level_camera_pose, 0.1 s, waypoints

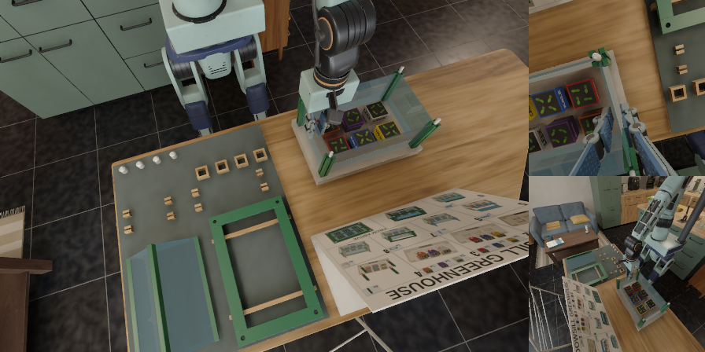R 105 546 345, 0 100 0, -95 0 -30, 16. Base. Camera 673, -4 93 37, 100 4 0
R526637336500600500405500470016 B500500500

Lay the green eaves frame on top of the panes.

R525627334500600500405500469016
